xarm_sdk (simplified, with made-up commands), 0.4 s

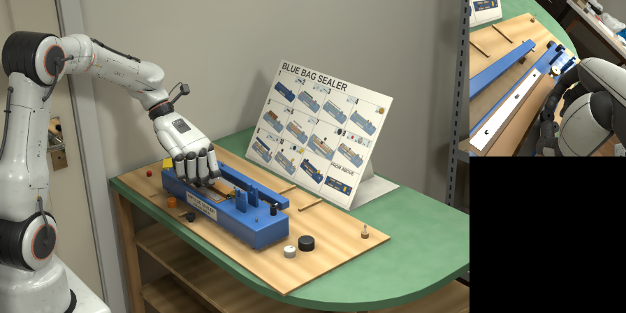R 548 99 80, 1 -2 -100, 14 -99 2, 6, tips 21 46 154, 28 85 156, 9 63 99, -14 59 89, -31 58 80. Base. Camera -321 -1293 960, 52 73 -44, 80 -60 -5
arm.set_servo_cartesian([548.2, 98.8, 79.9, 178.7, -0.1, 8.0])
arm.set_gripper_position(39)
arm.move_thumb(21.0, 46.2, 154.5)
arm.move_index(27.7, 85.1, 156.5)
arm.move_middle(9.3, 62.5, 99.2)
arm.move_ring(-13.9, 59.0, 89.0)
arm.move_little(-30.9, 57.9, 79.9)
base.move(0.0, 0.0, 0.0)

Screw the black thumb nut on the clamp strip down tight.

arm.set_servo_cartesian([548.6, 99.0, 79.9, 178.7, -0.1, 8.0])
arm.set_gripper_position(43)
arm.move_thumb(26.7, 43.6, 153.6)
arm.move_index(24.7, 87.4, 155.5)
arm.move_middle(9.3, 62.6, 98.4)
arm.move_ring(-13.9, 58.9, 88.2)
arm.move_little(-30.6, 57.9, 80.1)
base.move(-0.1, -0.2, 0.0)
